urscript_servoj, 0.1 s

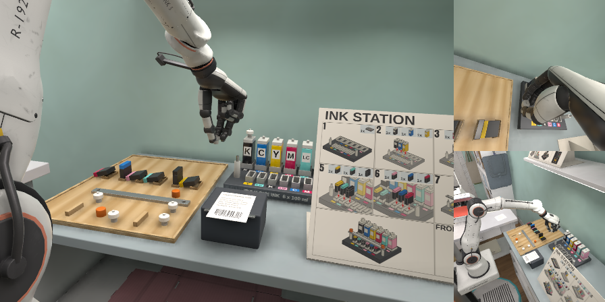R joints -1 18 94 -36 43 29, 728 -26 152, -2 -1 -100, 92 -39 -1, 13, tips 21 47 176, 33 83 178, 9 79 177, -14 58 82, -31 58 75. Torso joints 472. Base. Camera -72 -251 347, 93 23 -28, 24 -97 2
servoj([-0.0175, 0.3145, 1.6483, -0.6347, 0.7461, 0.5066])
rq_move(231)
set_thumb([0.021, 0.047, 0.176])
set_index([0.033, 0.083, 0.178])
set_middle([0.009, 0.079, 0.177])
set_ring([-0.014, 0.058, 0.082])
set_little([-0.031, 0.058, 0.075])
set_torso([0.472])
set_base([0.000, 0.000, 0.0000])

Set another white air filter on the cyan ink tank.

servoj([0.0700, 0.3769, 1.5233, -0.4479, 0.7344, 0.1952])
rq_move(255)
set_thumb([0.022, 0.055, 0.174])
set_index([0.032, 0.077, 0.176])
set_middle([0.009, 0.076, 0.176])
set_ring([-0.014, 0.059, 0.081])
set_little([-0.030, 0.059, 0.073])
set_base([0.000, 0.000, 0.0002])
